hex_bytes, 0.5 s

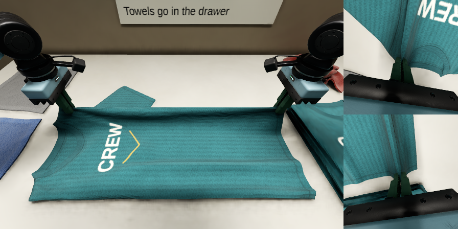R 315 338 331, 0 100 5, 0 -5 100, 5. L -300 338 331, 0 100 5, -1 5 -100, 3. Base. Head 0 48. Camera 1215, 0 74 67, 100 0 0

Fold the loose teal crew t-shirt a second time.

7FC6094AF7367FF801FFF7FD9ED4BB8D87FF800FFF800800800800800
